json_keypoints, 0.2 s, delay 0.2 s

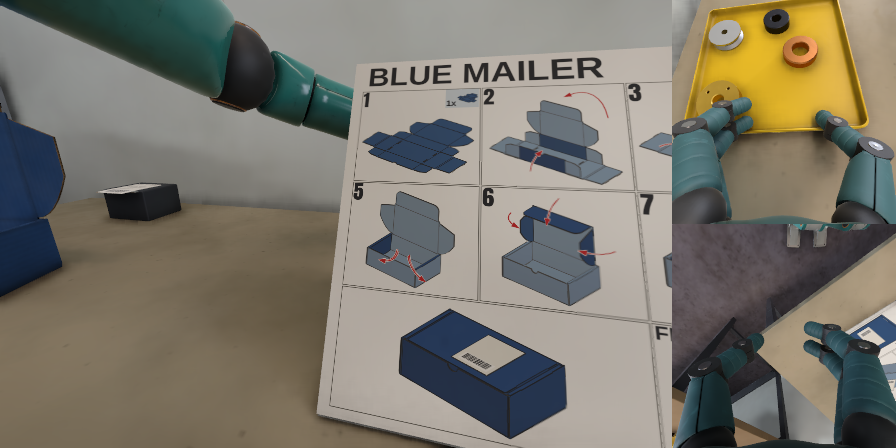R 368 -305 942, 0 13 -99, -1 99 13, 44, tips 0 -31 145, 12 30 147, -12 30 146. L 708 181 804, 45 -54 -71, -83 -54 -12, 70, tips 0 44 144, 12 -43 145, -12 -43 145. Base. Head 46 18. Camera 164 67 981, 66 68 -31, 72 -70 0
{"right": {"points": [368.6, -321.2, 1061.1, 368.3, -337.2, 937.9, 367.7, -273.8, 946.3], "thumb": [0.0, -31.2, 145.4], "index": [11.5, 29.8, 146.7], "middle": [-11.5, 29.9, 146.4]}, "left": {"points": [653.5, 245.4, 889.5, 670.6, 156.8, 798.5, 745.4, 205.5, 809.6], "thumb": [0.0, 44.2, 144.1], "index": [11.5, -42.8, 145.1], "middle": [-11.5, -42.9, 145.4]}, "base": [0.0, 0.0, 0.000], "head": [0.799, 0.313]}

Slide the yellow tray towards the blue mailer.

{"right": {"points": [368.7, -320.9, 1061.0, 368.3, -337.1, 937.8, 367.8, -273.3, 946.2], "thumb": [0.0, -31.5, 144.9], "index": [11.5, 30.1, 146.7], "middle": [-11.5, 29.1, 146.6]}, "left": {"points": [650.3, 250.0, 887.0, 666.0, 161.4, 795.2, 742.7, 210.7, 806.8], "thumb": [0.0, 45.7, 144.2], "index": [11.5, -43.4, 144.7], "middle": [-11.5, -42.8, 145.4]}}
